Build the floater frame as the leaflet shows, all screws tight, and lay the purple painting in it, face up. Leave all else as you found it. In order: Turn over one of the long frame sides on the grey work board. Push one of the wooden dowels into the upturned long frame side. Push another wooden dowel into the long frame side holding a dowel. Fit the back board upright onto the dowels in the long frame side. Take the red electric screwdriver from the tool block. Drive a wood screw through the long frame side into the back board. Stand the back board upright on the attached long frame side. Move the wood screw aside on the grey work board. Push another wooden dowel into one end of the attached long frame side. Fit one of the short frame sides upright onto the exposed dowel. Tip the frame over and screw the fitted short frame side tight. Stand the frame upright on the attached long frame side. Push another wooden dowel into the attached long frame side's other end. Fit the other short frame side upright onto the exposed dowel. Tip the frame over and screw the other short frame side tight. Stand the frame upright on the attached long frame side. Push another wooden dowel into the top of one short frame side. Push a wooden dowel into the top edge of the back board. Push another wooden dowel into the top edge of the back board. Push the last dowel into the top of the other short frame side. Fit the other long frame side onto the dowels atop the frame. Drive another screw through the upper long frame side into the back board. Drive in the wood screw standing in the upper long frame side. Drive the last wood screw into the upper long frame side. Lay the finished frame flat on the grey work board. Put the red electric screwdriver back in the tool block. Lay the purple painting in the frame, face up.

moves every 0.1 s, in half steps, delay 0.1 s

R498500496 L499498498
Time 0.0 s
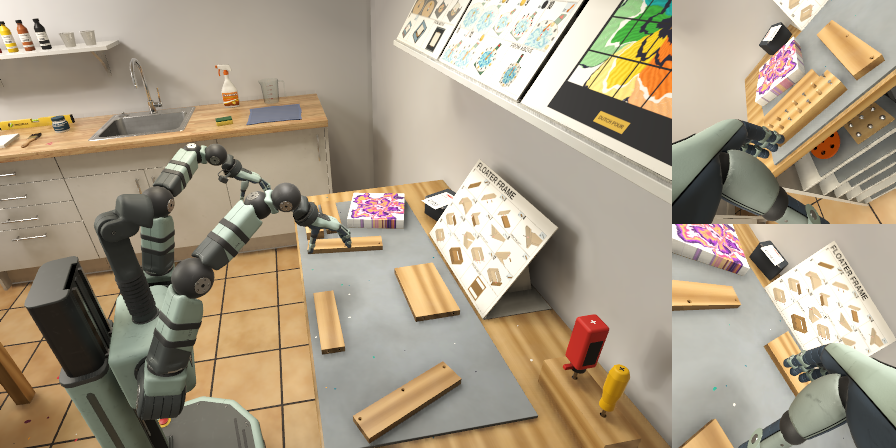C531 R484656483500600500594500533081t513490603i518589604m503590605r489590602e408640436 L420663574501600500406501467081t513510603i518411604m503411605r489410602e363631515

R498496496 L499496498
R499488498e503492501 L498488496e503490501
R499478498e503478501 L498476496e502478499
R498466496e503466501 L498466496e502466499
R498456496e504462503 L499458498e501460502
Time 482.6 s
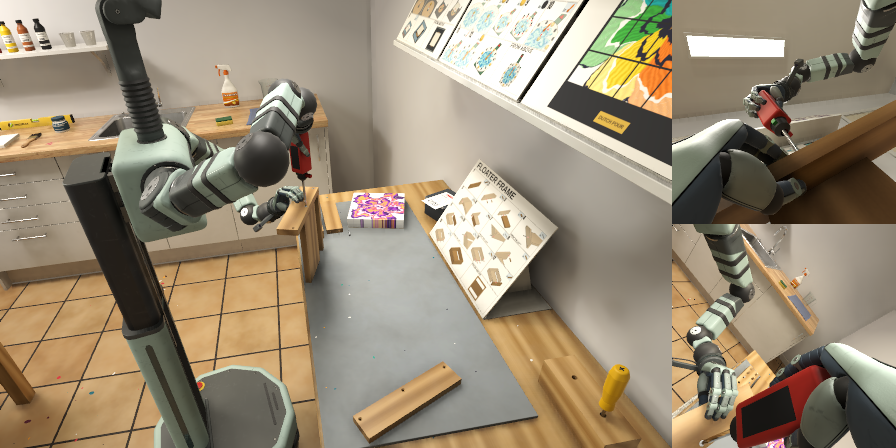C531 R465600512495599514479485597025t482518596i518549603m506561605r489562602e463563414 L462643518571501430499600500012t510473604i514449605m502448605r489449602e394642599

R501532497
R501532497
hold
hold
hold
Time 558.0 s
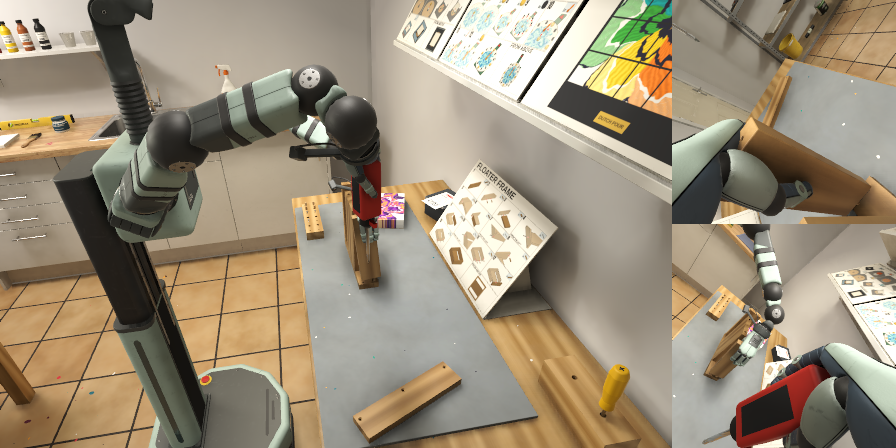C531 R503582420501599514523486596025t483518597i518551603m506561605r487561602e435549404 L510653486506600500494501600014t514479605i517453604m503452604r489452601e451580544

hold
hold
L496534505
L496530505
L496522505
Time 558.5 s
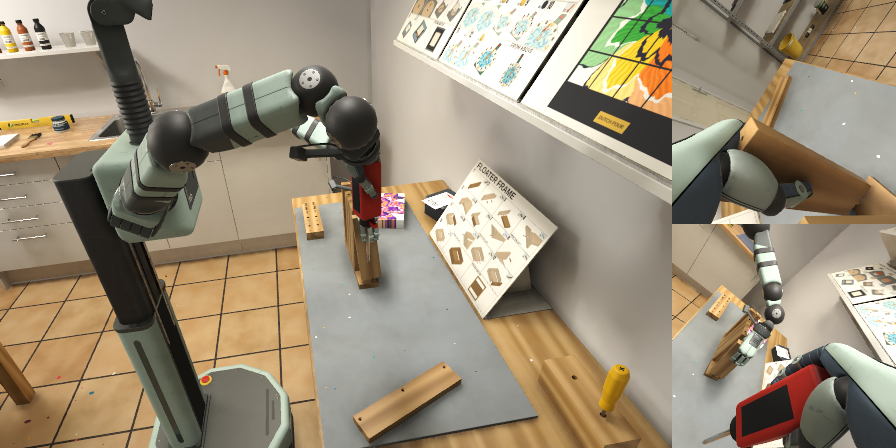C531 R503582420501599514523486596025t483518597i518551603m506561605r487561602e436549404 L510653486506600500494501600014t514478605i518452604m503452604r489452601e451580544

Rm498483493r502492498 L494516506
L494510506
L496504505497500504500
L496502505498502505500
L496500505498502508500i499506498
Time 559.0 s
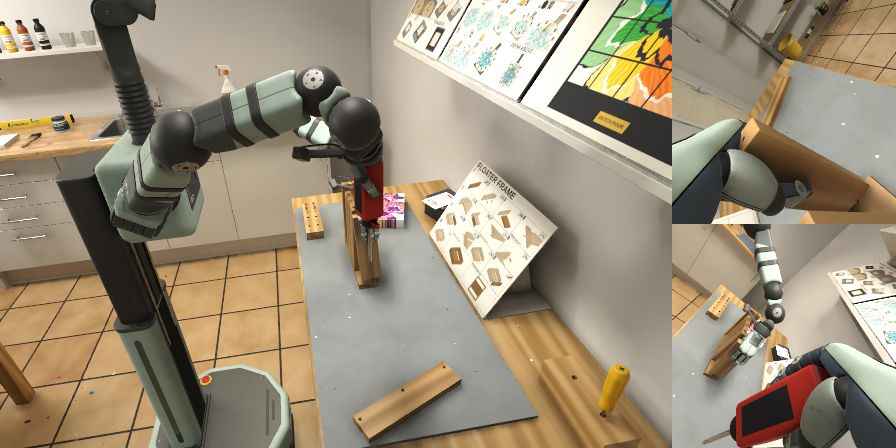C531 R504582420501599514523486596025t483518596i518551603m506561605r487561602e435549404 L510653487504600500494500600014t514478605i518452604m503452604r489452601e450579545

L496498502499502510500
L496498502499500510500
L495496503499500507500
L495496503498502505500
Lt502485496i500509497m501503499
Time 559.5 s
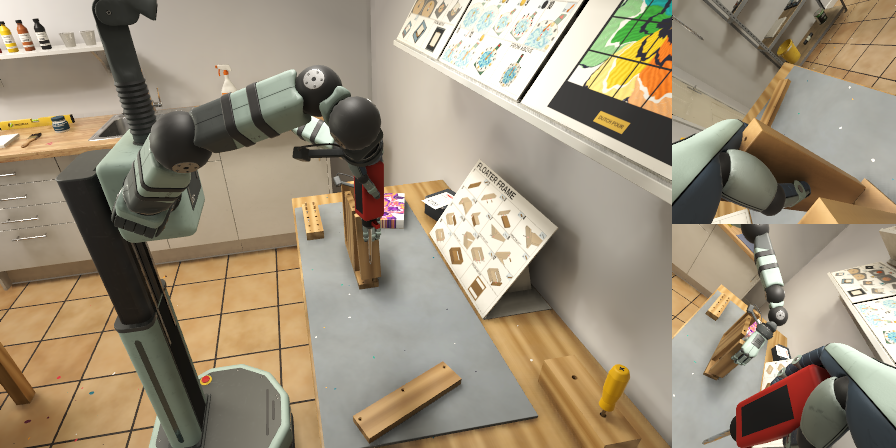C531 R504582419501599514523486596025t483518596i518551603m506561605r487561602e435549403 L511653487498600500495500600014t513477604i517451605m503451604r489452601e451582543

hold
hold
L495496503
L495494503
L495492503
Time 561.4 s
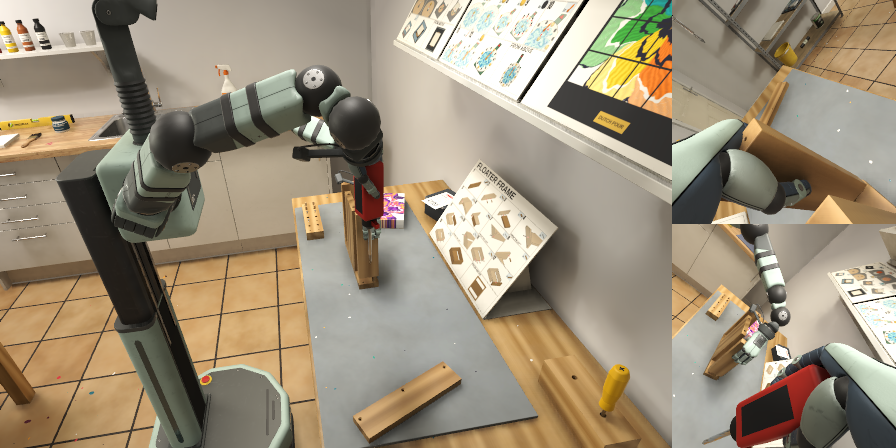C531 R504582420501599514523486596025t483518596i518551603m506561605r487561602e435549403 L511651487496600500497499600013t514477605i517450605m504451605r489452601e451582542

L495504503
L495504503
L495506503
L495506503
L495506503
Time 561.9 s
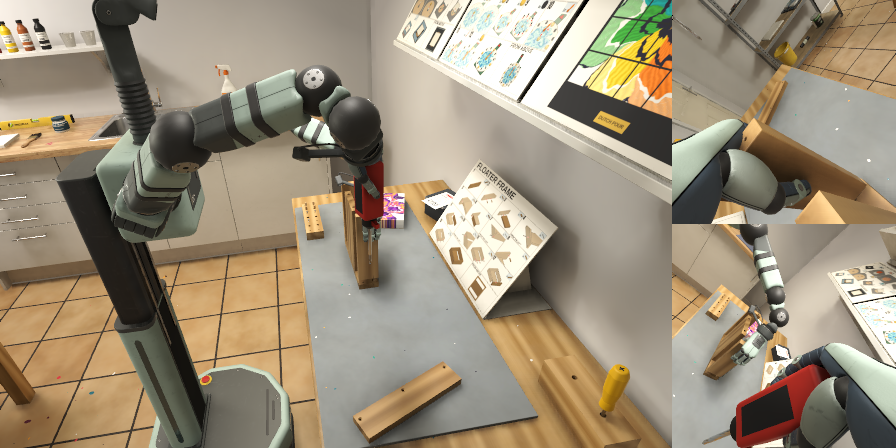C531 R504582420501599514523486596025t483518596i518551603m506561605r487561602e435549403 L511653487496600500497500600013t514477605i517451605m504451605r489452601e451584542

L495508503
L496510502
hold
L497496504
L496496505
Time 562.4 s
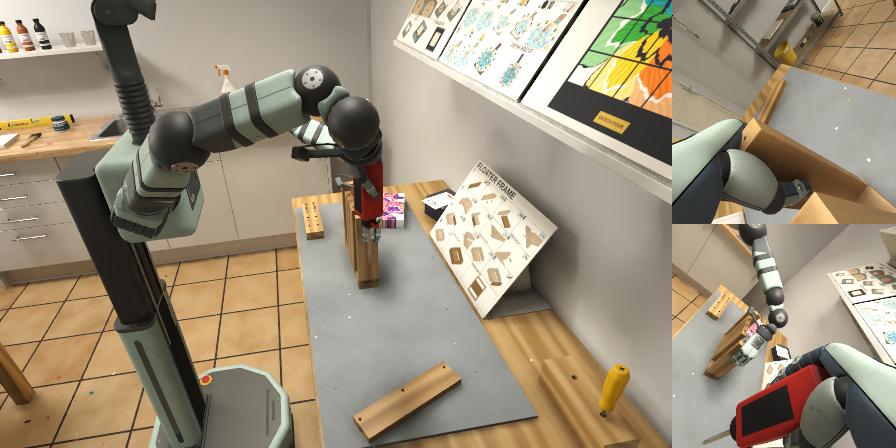C531 R504582419501599514523486596025t483518596i518551603m506561605r487561602e435549403 L511654487496600500497499600013t514477605i517451605m504451604r489452601e451584542

hold
hold
hold
hold
hold
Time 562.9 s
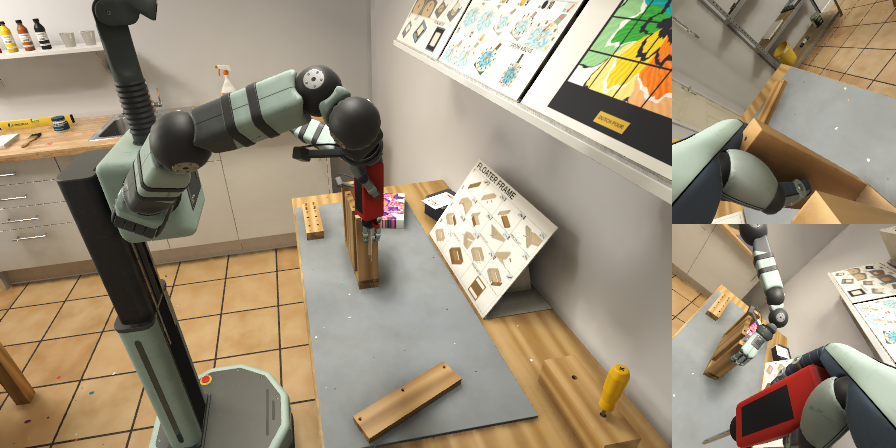C531 R504582419501599514523486596025t483518596i518551603m506561605r487561602e435549403 L511654487496600501497499600013t514477605i517451605m504451605r489452601e451584542

L496502505
L496508505
L494512506
L494516506501500502500
L497520506
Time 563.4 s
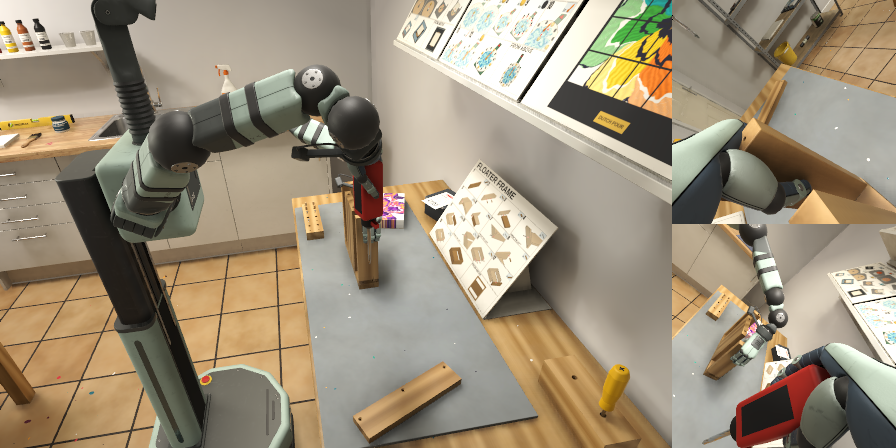C531 R504582419501599514523486596025t483518596i518551603m506561605r487561602e435549403 L511654487496600500497500600013t514477605i517451605m504451605r489452601e451584542

L497524506499500503500
L495526507
L493528508499500503500
L493530508500500504500t500484495i500507497m500501499
L494534510
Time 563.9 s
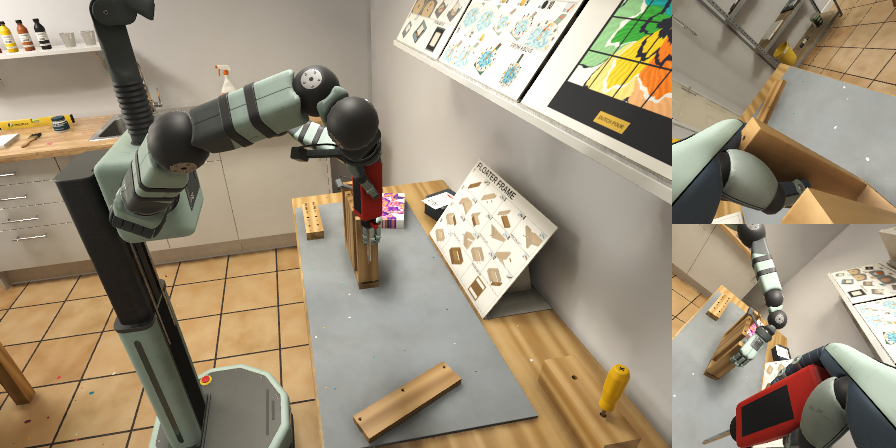C531 R504582419501599514523486596025t483518596i518551603m506561605r487561602e435549403 L511656487496600500497500600013t514477605i517451605m504451604r489452601e452586542

L494538510
L494540510
L494542510498500505500
hold
hold
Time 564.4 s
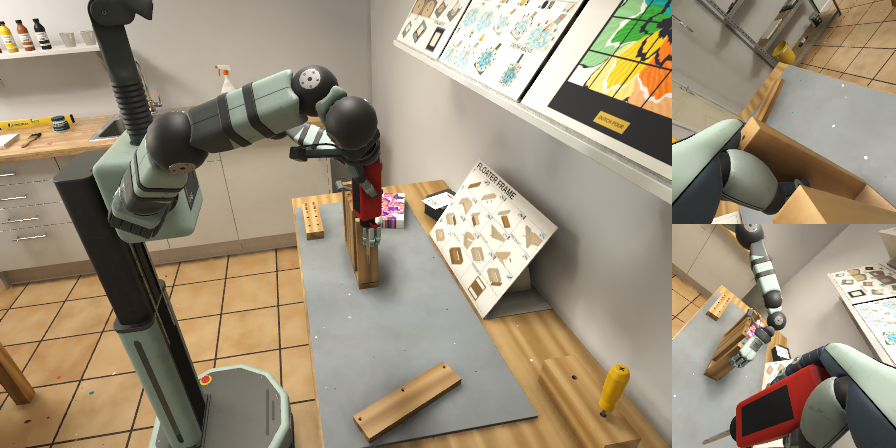C531 R503582419501599514523486596025t483518596i518551603m506561605r487561602e435549404 L511657487496600501497499600013t514476604i517450605m504451604r489452601e452589540

hold
hold
hold
L492538511
hold
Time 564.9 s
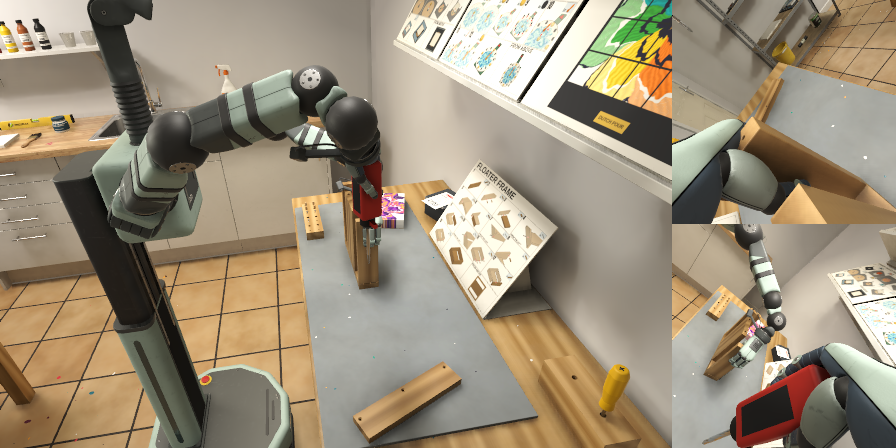C531 R503582419501599514523486596025t483518596i518551603m506561605r487561602e435549404 L511657487495600501497499600013t514476604i517450605m504451604r489452601e452589540

hold
L494540510
hold
hold
hold
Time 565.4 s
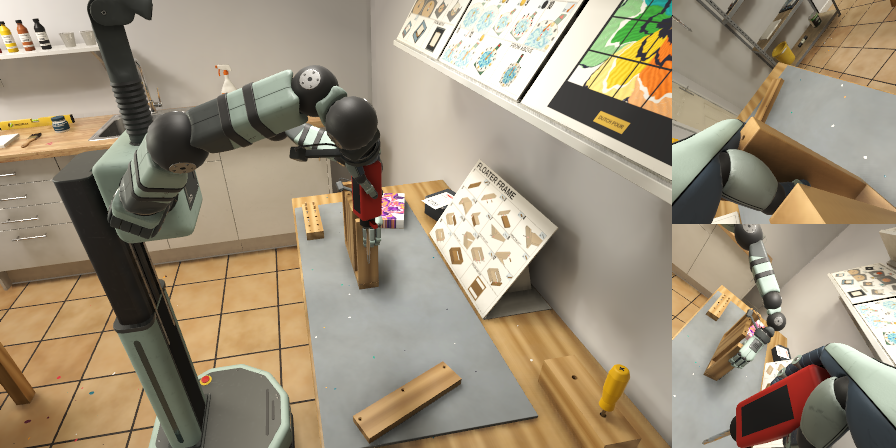C531 R503582419501599514523486596025t483518596i518551603m506561605r487561602e435549404 L511657487496600501497499600013t514476604i517451604m504451604r489452601e452589540

hold
hold
L492540511
hold
hold
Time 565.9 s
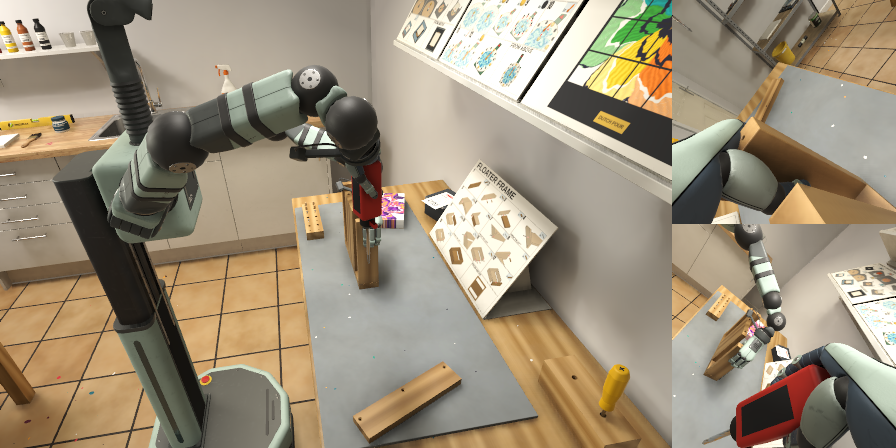C531 R503582419501599514523486596025t483518596i518551603m506561605r487561602e435549404 L511658487496600501497499600013t514476604i517451604m504451604r489452601e452589540

Lt500485496i500507498
L494536510t500493498i500503499m500501500
L493530508t500500499i499500500m500499500
L493526508t500501500i500499500r500499500
L493522508m500499500
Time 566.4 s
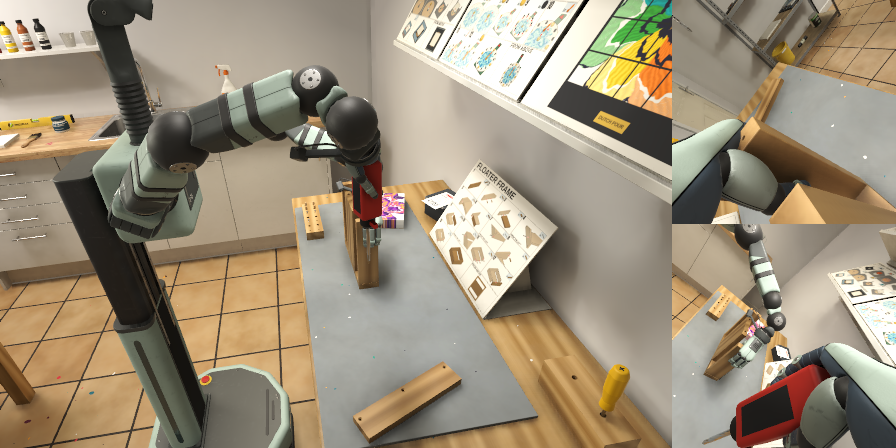C531 R504582419501599514523486596025t483518596i518551603m506561605r487561602e435549404 L511658487495600501497499600015t514478604i517450605m504451604r489452601e452589540

L493518508t500501500i500499500m500499500r500498500
L493514508i500498500m500498500r500497500
L495514507t500504500i500494500m500494500r500494500
L495514507t500508500i500490501m500489501r500488501
Lt499509500i500490501m500489501r500488501
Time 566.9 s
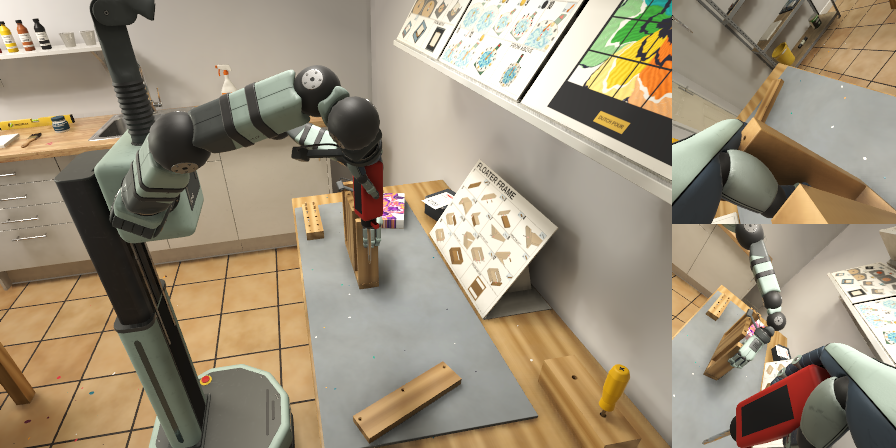C531 R504582419501599514523486596025t483518596i518551603m506561605r487561602e435549404 L511657487494600501497499600020t514480604i517447605m504448604r489448601e452588541

Lt499508500
hold
L495502507t499501500
L495484507t500497500i500499500
L495460507
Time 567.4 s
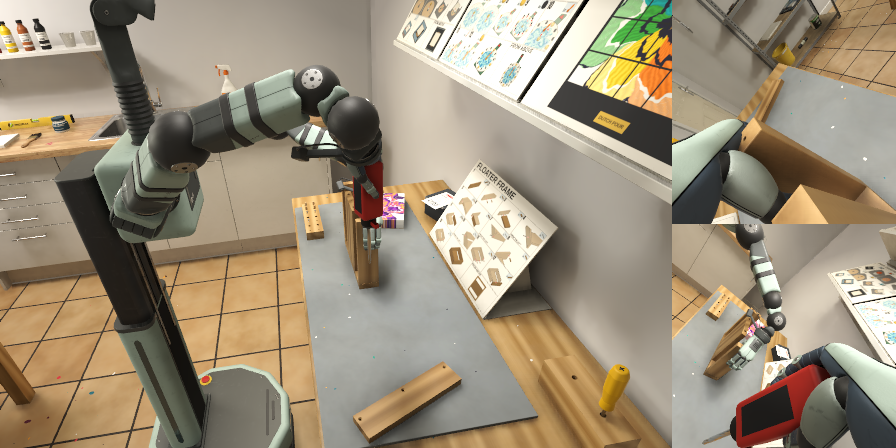C531 R504582419501599514523486596025t483518596i518551603m506561605r487561602e435549403 L511657487494600501497499600040t513490604i517437606m504437605r489437602e452588541

L495440503t500496500
L494430501
L493428499
L494428501
L496430502
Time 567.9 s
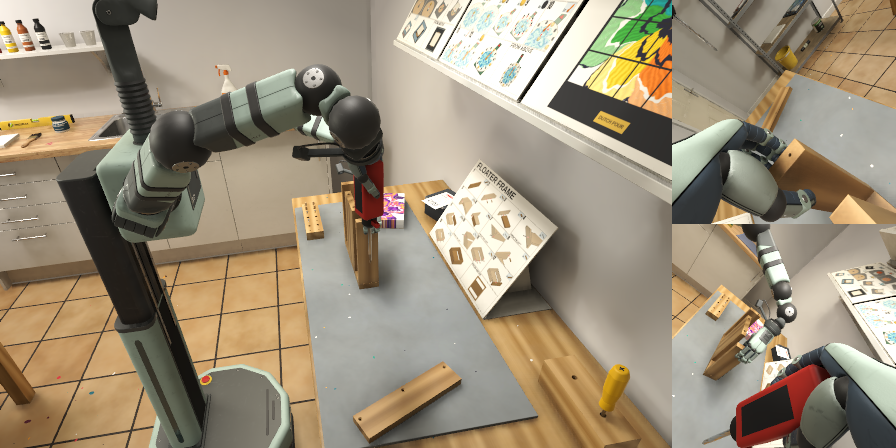C531 R504582420501599514523486596025t483518596i518551603m506561605r487561602e435549403 L511643488493600500497500600036t513485604i517437606m504437605r489437602e450579542

L497436504
L495444503
L495462503
hold
L494496501
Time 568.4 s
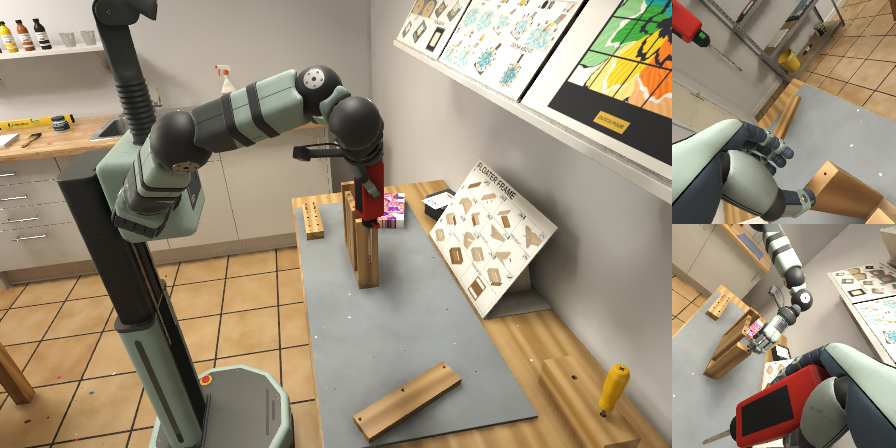C531 R504582420501599514523486596025t483518596i518551603m506561605r487561602e435549403 L511628488493600500497500600036t513485604i517437606m504437605r489437602e448572542

hold
hold
B500500507
B500500521
L496500505 B500500539
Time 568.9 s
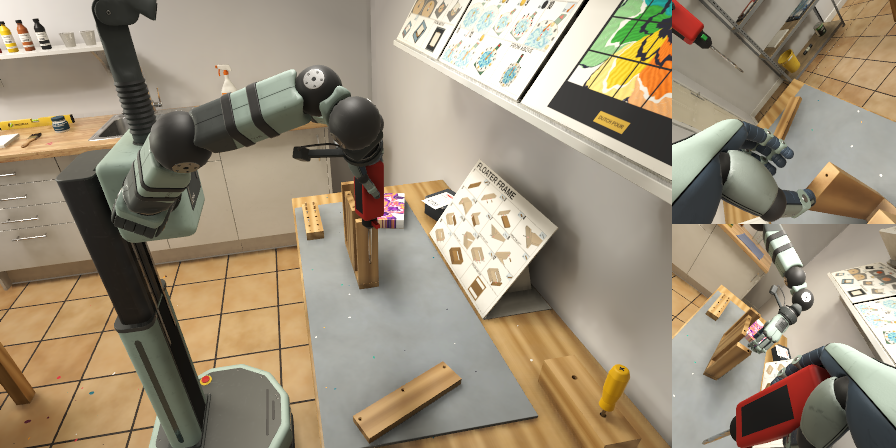C531 R505582420501599514522486596025t483518596i518551603m506561605r487561602e435549404 L511627488493600500497500600036t513485604i517437606m504437605r489437602e448572543

B500500554
B500500562
B500500562
B500500554
B500500540
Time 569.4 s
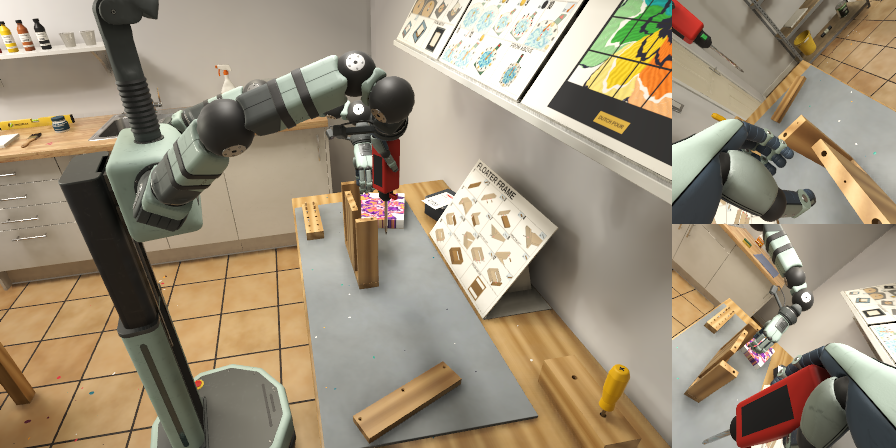C531 R516582448498599514504486599025t483518596i518551603m506561605r487561602e450549418 L509628516493600499478500598036t513485604i517437606m504437605r489437602e437572557

B500500523
hold
hold
hold
hold
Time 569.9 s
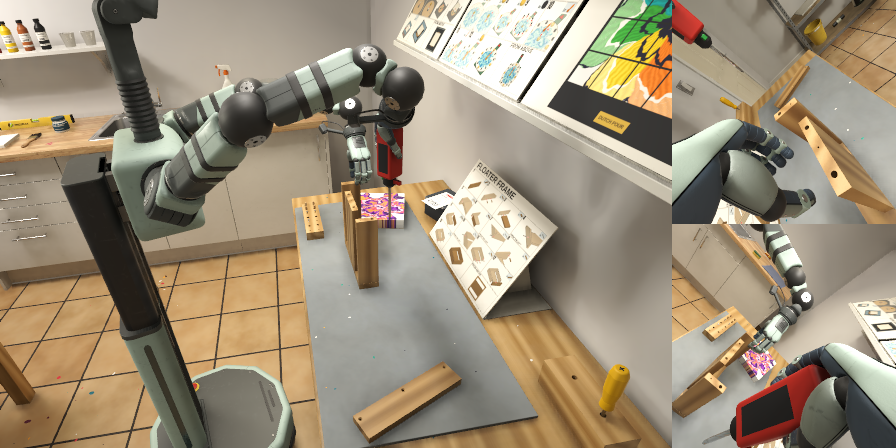C531 R518582459497599514496486599025t483518596i518551603m506561605r487561602e456549424 L506627526493600498470500596036t513485604i517437606m504437605r489437602e432572562

hold
hold
hold
hold
R493498504 L493498504500498500500
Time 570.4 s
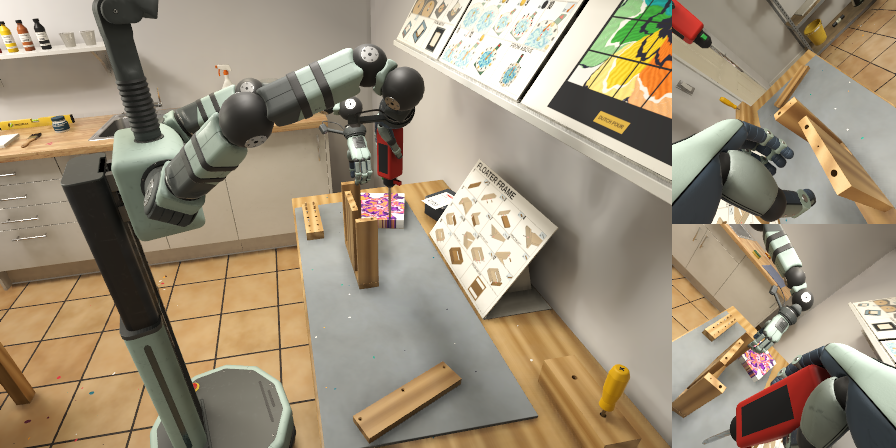C531 R518582459497599514496486599025t483518596i518551603m506561605r487561602e456549424 L506628526493600498470500596036t513485604i517437606m504437605r489437602e432572562

R481504528 L479496525500490500500
R467508557 L463496549502482499500
R453512582500498500500 L448492571501474497500
R445516596 L437492582501468497500
R443518601500498500500 L435490585501464497500
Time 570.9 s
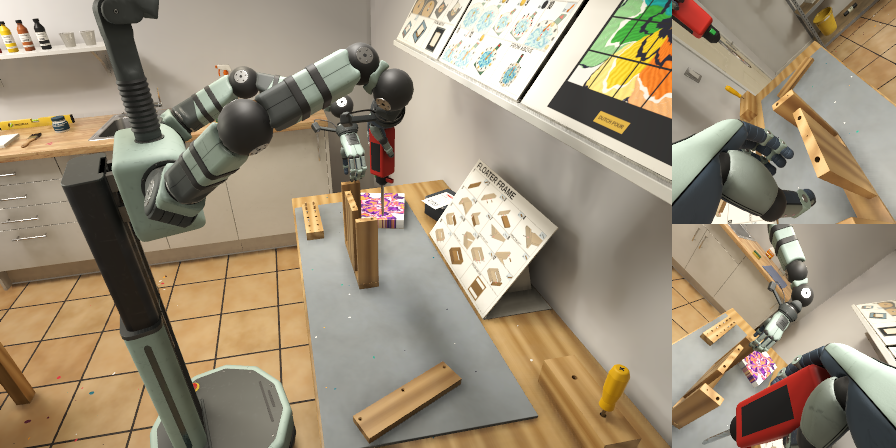C531 R514585469497599514496486599025t483518596i518551603m506561605r487561602e456551420 L501627535494600498460499591036t513485604i517437606m504437605r489437602e425563572

R444518598 L436492584502464499500
R445520600500498500500 L437492586502464499500
R445520600 L437494586502466499500
R446518602502498499500 L437494586502466499500e427482551
R444518603502498499500 L437492586502464499500e425486547
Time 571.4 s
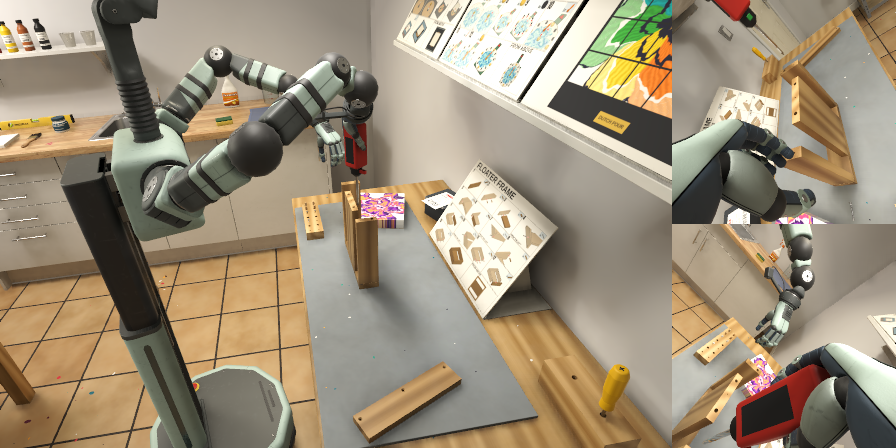C531 R500590494497599513494487599025t483518596i518551603m506561605r487561602e460559417 L486625557497600498433499574036t513485604i517437606m504437605r489437602e405552589

R444520603e528510548 L437492586502466499500e426490540
R444520603500498500500e529508557 L437492586504466498500e425492534
R446520602 L439492585504466498500
R445520600500498500500 L441492584502464499500
R446520597502498499500 L440492582502464499500
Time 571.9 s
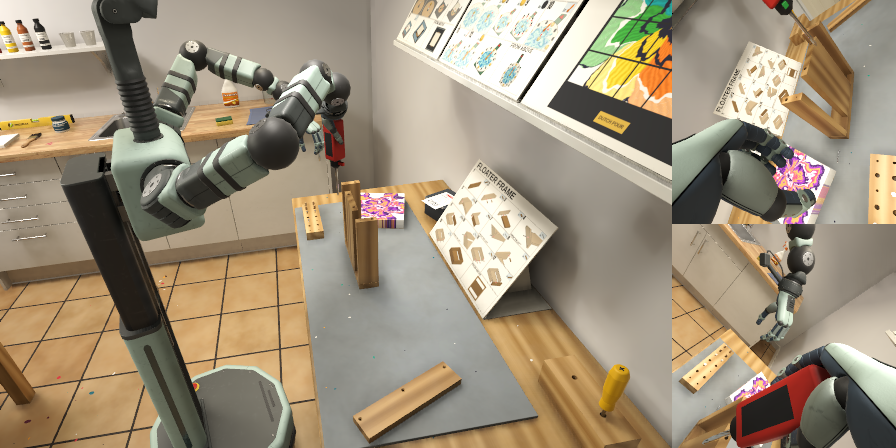C531 R487596521497599513493487599025t483518596i518551603m506561605r487561602e466561428 L470624580499600499413500549036t513485604i517437606m504437605r489437602e384549600

R446518597502498499500 L441492580502466499500
R446520597 L449494566502472499500
R447518596500498500500e505504590 L461496550503480501500
R449520596 L478498526503488501500
R450522593502498499500
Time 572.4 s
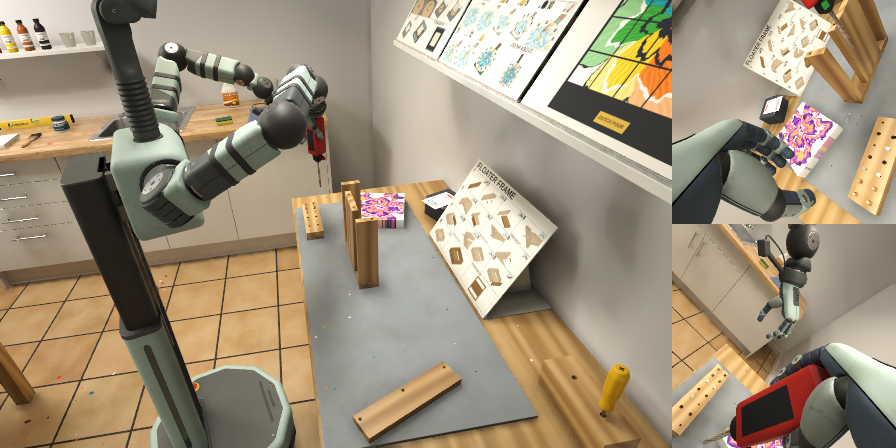C531 R474602548496599513491487599025t483518596i518551603m506561605r487561602e469560449 L457623600500600500403500523036t513485604i517437606m504437605r489437602e367550604

R452534587
R456550578501498497500 L500496496
R466574559
R475592538502498499500e510556547
R490604515
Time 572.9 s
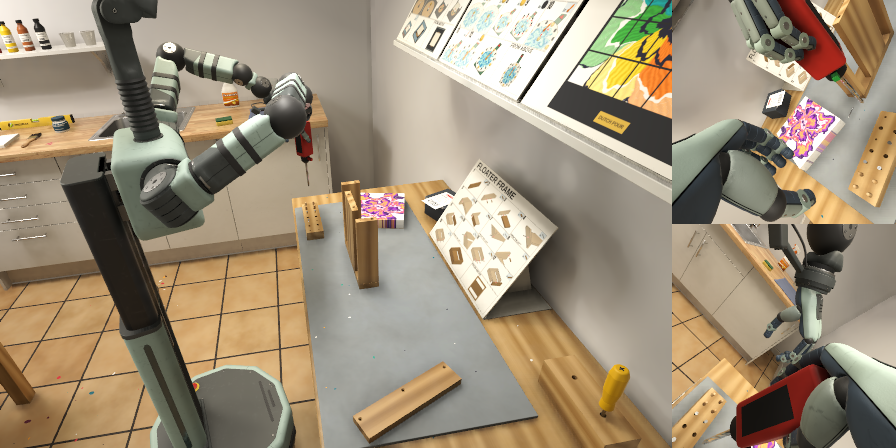C531 R462614571497599513489487599025t483518596i518551603m506561605r487561602e467564471 L456622601500600500402500521036t513485604i517437606m504437605r489437602e366549604

R496606502500498500500t524546483r503492499
R500590496500498500500
R497566495
R497534495
hold
